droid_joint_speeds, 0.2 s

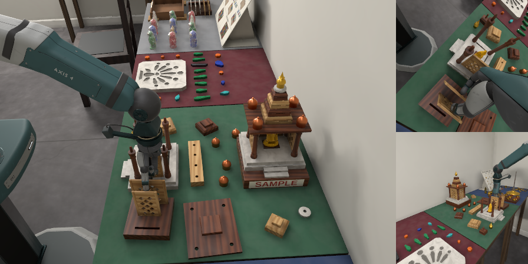R joints 6 28 96 56 -91, 543 -89 113, -6 -60 -80, 7 80 -60, 10, tips 15 26 125, 18 58 109, 6 44 74. Torso joints 574. Base. Camera 685 -630 766, -1 75 -66, 100 -2 -4

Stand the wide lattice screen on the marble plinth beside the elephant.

[0.00, 0.00, 0.00, 0.00, 0.00, 0.99, 0.000, 0.058, -0.010, 0.000, 0.000, 0.000, 0.000, 0.000, 0.000, 0.000, 0.000, 0.000, 0.00]
